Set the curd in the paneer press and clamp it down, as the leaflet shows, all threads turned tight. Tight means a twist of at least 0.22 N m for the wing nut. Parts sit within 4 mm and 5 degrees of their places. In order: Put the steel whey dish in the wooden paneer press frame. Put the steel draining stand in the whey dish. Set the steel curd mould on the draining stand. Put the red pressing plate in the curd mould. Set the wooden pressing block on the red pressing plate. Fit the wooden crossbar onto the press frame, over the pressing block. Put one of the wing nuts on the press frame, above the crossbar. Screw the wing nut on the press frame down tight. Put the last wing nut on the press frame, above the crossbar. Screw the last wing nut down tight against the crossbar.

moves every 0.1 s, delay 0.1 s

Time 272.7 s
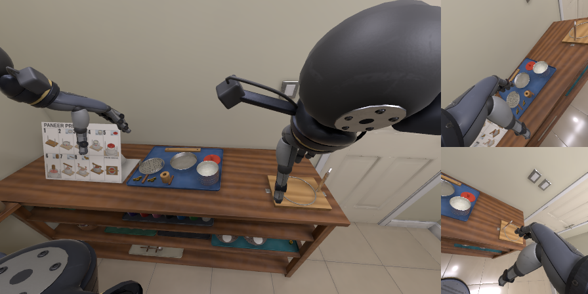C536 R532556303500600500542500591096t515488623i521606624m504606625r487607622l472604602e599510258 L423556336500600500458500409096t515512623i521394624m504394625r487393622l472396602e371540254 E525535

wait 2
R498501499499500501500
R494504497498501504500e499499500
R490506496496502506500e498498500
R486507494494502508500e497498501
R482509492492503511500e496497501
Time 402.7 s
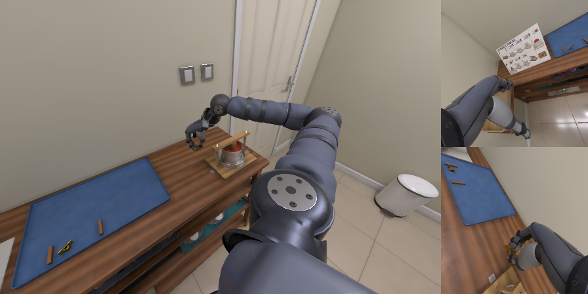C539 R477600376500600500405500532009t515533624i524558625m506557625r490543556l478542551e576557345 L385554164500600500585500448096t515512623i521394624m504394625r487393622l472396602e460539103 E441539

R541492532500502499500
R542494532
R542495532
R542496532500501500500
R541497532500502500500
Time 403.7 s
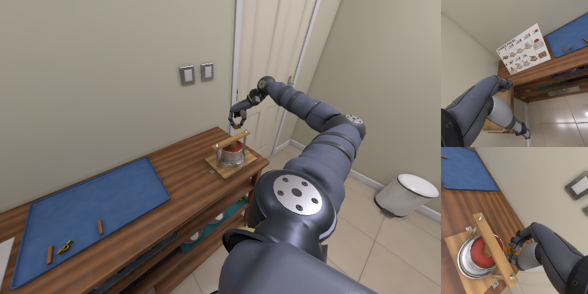C539 R523596411500600500407500536009t515533624i524558625m506557625r490543556l478542551e585559337 L385554164500600500585500448096t515512623i521394624m504394625r487393622l472396602e460539103 E441539

R523504518
R517508513
R510509508
R504507503500501500500
R501505500
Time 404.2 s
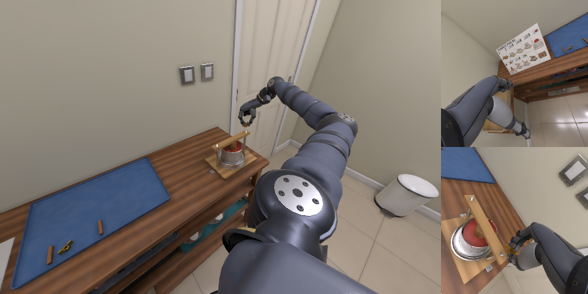C539 R535599419500600500407500537009t515533624i524558625m506557625r490543556l478542551e582559340 L385554164500600500585500448096t515512623i521394624m504394625r487393622l472396602e460539103 E441539

R500504499
R500502500
hold
R500500500
hold
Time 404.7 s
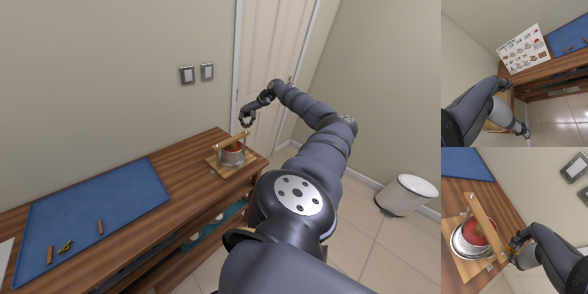C539 R535601420500600500407500537009t515533624i524558625m506557625r490543556l478542551e583559339 L385554164500600500585500448096t515512623i521394624m504394625r487393622l472396602e460539103 E441539

hold
R500500498
R500501497
R500502495
R500503495
R500503496
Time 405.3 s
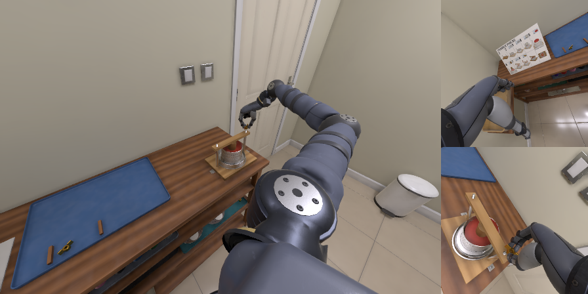C539 R535602418500600500407501538009t515533624i524558625m506557625r490543556l478542551e584559338 L385554164500600500585500448096t515512623i521394624m504394625r487393622l472396602e460539103 E441539

R500502498t499514495m500495498
R500503500
R500505501
R500506500
R500505500
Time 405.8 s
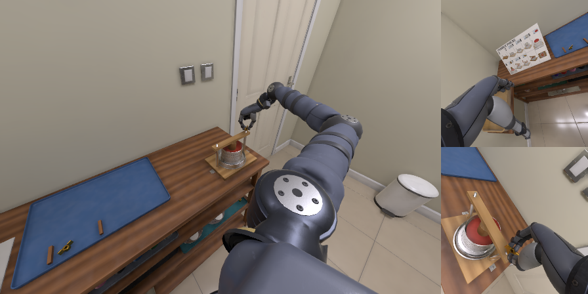C539 R535604418500600500407501537009t514534624i524558625m506558626r490543556l478542551e584559338 L385554164500600500585500448096t515512623i521394624m504394625r487393622l472396602e460539103 E441539

R500504500
R500503500
R500502500
hold
Rt501513496i498492497
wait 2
Rt501507498i499496499m500497499
Rt500501500i501500500m500500501
Rt500499500i500502500m500502500
Rt500498500i500503500m500503500
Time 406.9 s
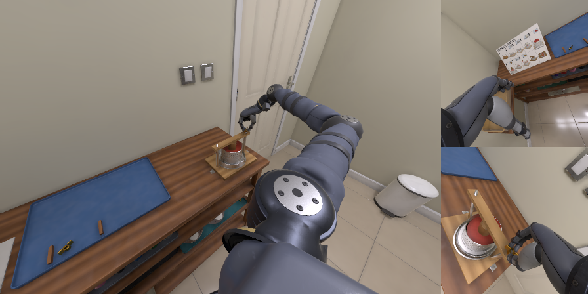C539 R535605417500600500407500538012t514532624i524559625m506558626r490543556l478542551e585559338 L385554164500600500585500448096t515512623i521394624m504394625r487393622l472396602e460539103 E441539

Rt500497500i500504500m500504500
Rt500492500i500508500m500510500r500499502l500499501
Rt500489500i500512500m500514500r500496504l501497503
Rt501491500m500511499r500499505l501498505
Ri500506500r500499503
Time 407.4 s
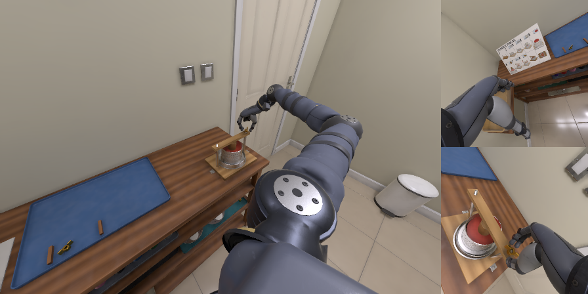C539 R535606417500600500407500538033t514523624i524570625m506571626r490541558l478540553e585559338 L385554164500600500585500448096t515512623i521394624m504394625r487393622l472396602e460539103 E441539

Rr500501504l500500502
Ri500501500r500501503l500501503
Rr500501503
R498501500r500500502l500500502
R495503502l500500501
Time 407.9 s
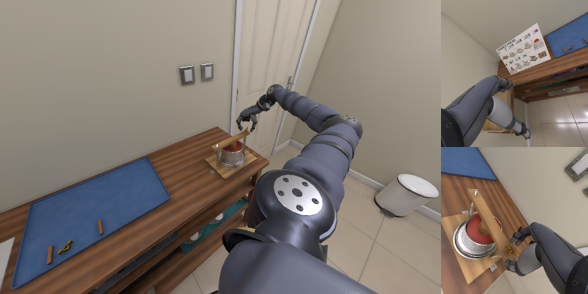C539 R535606417500600500407500538040t515519624i524574625m506574625r490542564l478540558e585559338 L385554164500600500585500448096t515512623i521394624m504394625r487393622l472396602e460539103 E441539

R491504499r500499501
R489502493r500499501l501500501
R488500492
R486499495r500499501
R484500500l500499501
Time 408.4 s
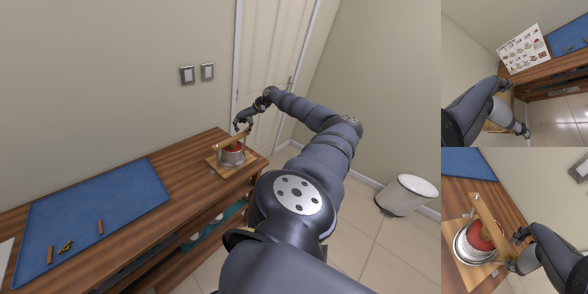C539 R529607416501600500407501538040t515519624i524574625m506574625r490541565l479540559e585559338 L385554164500600500585500448096t515512623i521394624m504394625r487393622l472396602e460539103 E441539

R485501507
R488500512t501503500
R493500515t500505500
R499500517t498506499
R506500517t496506499
